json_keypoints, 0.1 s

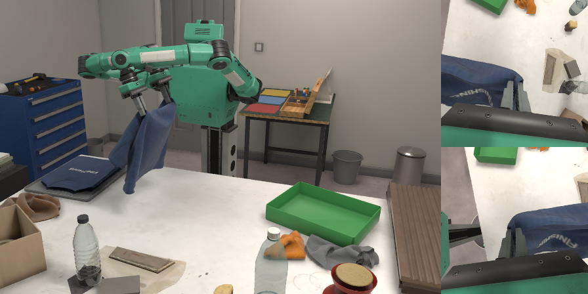R 443 26 1255, -4 40 -92, 100 8 -1, 6. L 651 45 1254, -4 40 -92, 100 9 0, 6. Base. Camera 1894 962 1687, -85 -40 -35, -43 90 2
{"right": {"points": [448.3, -21.5, 1364.7, 430.2, 25.1, 1254.8, 456.2, 27.2, 1254.5]}, "left": {"points": [655.6, -3.6, 1363.4, 664.1, 45.7, 1253.5, 637.8, 43.4, 1253.6]}, "base": [0.0, 0.0, 0.000]}

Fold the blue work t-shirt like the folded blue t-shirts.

{"right": {"points": [446.5, -25.0, 1365.4, 427.8, 21.8, 1255.7, 455.2, 24.1, 1255.4]}, "left": {"points": [653.3, -7.2, 1364.6, 662.5, 42.3, 1254.8, 635.1, 39.9, 1254.8]}, "base": [5.8, 54.5, 0.076]}
